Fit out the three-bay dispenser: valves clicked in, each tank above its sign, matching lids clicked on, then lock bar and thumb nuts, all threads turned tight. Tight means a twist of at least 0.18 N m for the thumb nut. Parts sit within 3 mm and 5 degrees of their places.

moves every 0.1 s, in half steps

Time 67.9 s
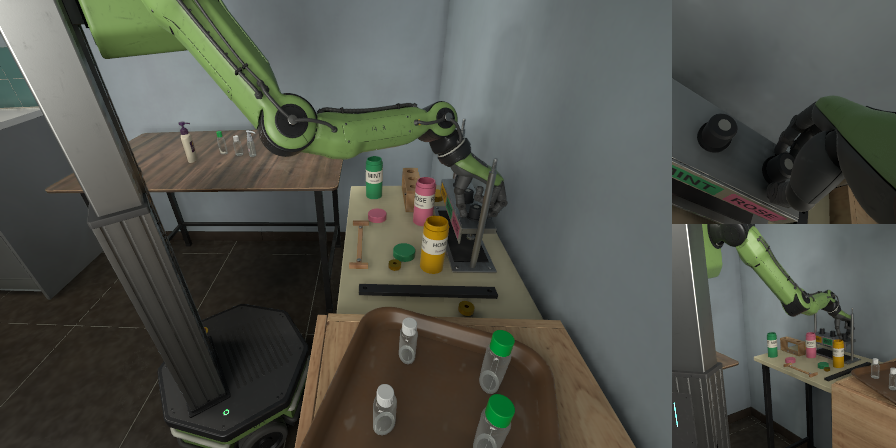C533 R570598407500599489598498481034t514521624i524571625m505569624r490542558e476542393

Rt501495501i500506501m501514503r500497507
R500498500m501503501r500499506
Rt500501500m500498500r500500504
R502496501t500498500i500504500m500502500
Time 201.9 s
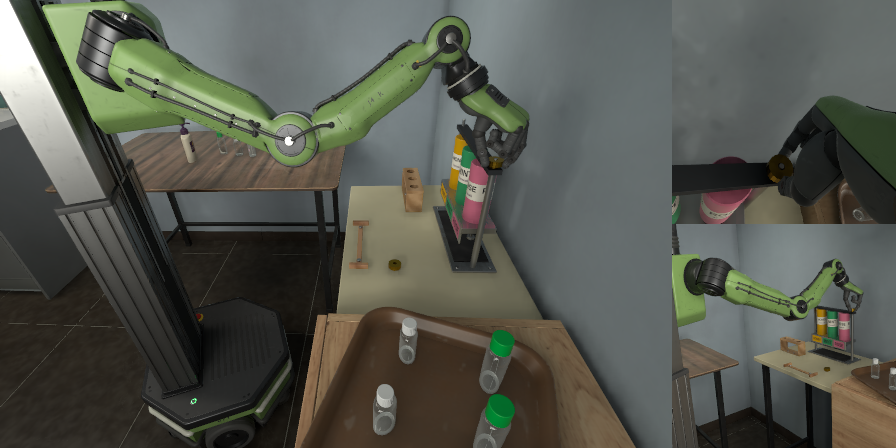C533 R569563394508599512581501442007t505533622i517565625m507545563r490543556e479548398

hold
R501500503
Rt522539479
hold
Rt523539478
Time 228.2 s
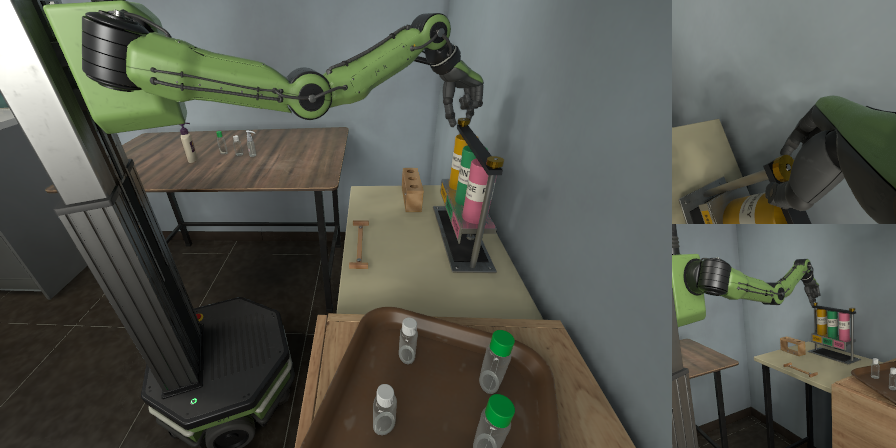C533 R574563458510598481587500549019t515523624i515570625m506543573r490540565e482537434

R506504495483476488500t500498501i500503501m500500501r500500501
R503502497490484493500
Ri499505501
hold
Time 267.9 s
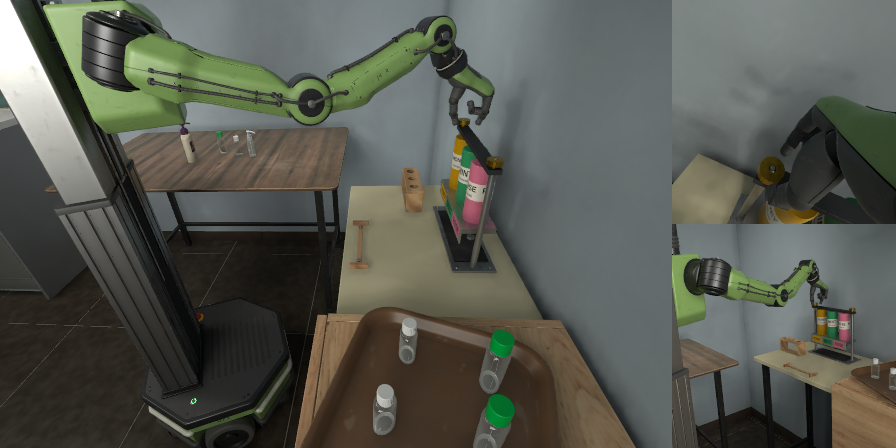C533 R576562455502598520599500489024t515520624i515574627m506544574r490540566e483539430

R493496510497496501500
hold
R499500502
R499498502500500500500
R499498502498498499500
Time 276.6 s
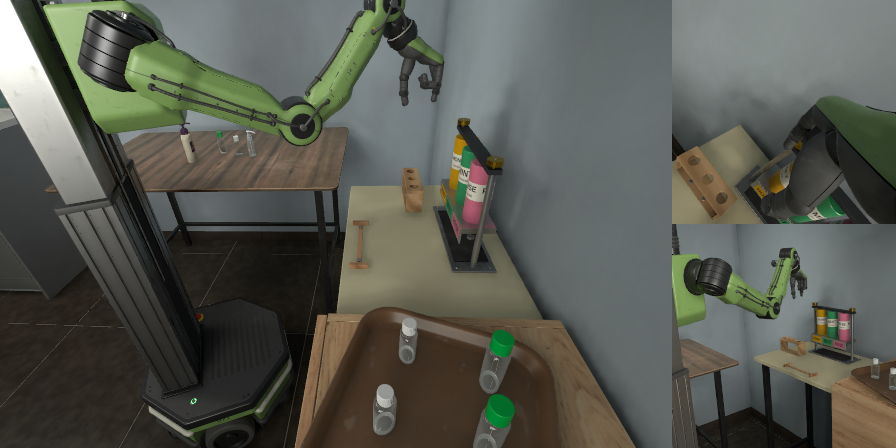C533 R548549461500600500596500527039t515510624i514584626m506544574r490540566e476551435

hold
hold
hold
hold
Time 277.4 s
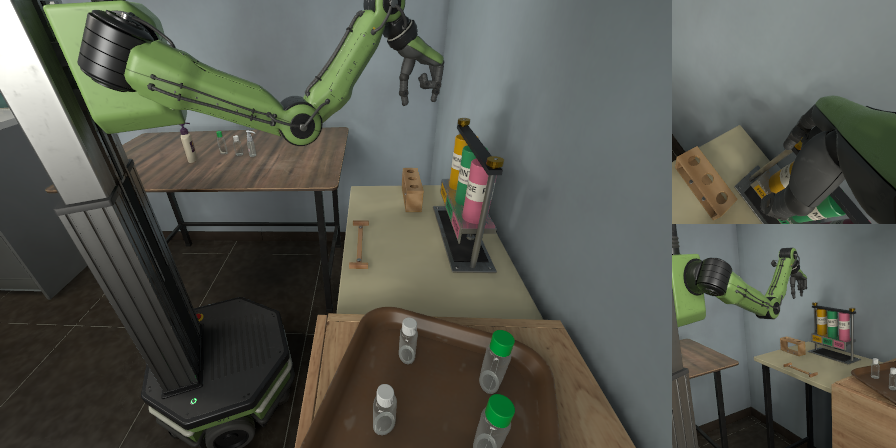C533 R548549461500600500596500527039t515510624i514584626m506544574r490540566e476551436

done
